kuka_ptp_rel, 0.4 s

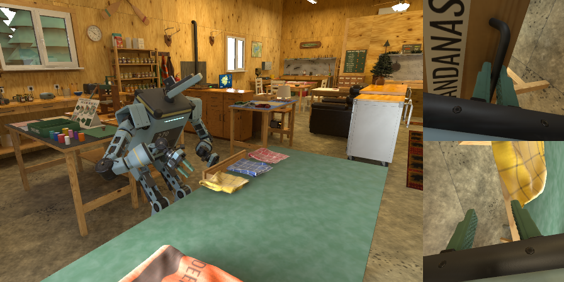R joints 55 52 -30 136 29 -74 -39, 521 -239 837, 75 18 -63, 64 -1 76, 50. L joints 29 39 -49 128 -35 -65 -19, 434 188 678, 88 0 -47, -47 -1 -88, 10. Torso joints 321. Base. Camera 1363 -1122 1374, -59 75 -29, 79 61 -2

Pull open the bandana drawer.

L: PTP_REL {A1 -1.51, A2 0.36, A3 -0.27, A4 0.99, A5 -1.51, A6 -0.30, A7 0.49}
L: GRIP(0.0)
